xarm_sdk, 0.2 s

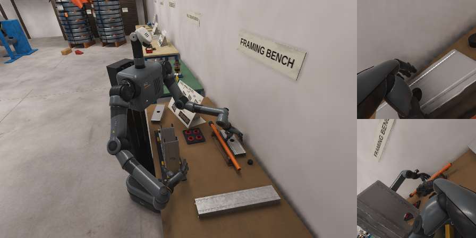R 426 -270 169, -65 76 -2, 76 65 1, 96, tips 17 -18 119, 30 111 121, 6 112 122, -19 112 118. L 653 225 44, 0 0 -100, -77 -64 0, 96, tips 17 18 120, 30 -111 121, 6 -112 122, -18 -112 118. Base. Camera 809 -873 984, -41 71 -57, 88 47 -3
right.set_servo_cartesian([426.4, -270.5, 168.8, 155.5, -88.6, 155.0])
right.set_gripper_position(850)
right.move_thumb(17.3, -17.9, 119.4)
right.move_index(29.6, 111.0, 120.6)
right.move_middle(5.6, 111.9, 122.1)
right.move_ring(-18.5, 112.2, 118.2)
left.set_servo_cartesian([652.8, 225.2, 43.8, 180.0, 0.4, -50.5])
left.set_gripper_position(850)
left.move_thumb(17.3, 18.0, 119.6)
left.move_index(29.6, -111.2, 121.0)
left.move_middle(5.6, -112.3, 122.2)
left.move_ring(-18.5, -111.9, 118.1)
base.move(0.0, 0.0, 0.0)

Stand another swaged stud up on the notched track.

right.set_servo_cartesian([426.3, -270.5, 168.9, 154.9, -88.6, 155.6])
right.move_thumb(17.4, -18.1, 119.4)
right.move_index(29.3, 111.5, 120.8)
right.move_middle(5.6, 112.0, 122.0)
right.move_ring(-18.0, 111.6, 118.0)
left.set_servo_cartesian([652.6, 225.2, 38.8, 180.1, 0.4, -50.5])
left.move_thumb(17.4, 18.3, 119.5)
left.move_index(29.6, -110.6, 121.7)
left.move_middle(5.6, -111.6, 122.8)
left.move_ring(-18.0, -112.0, 118.0)
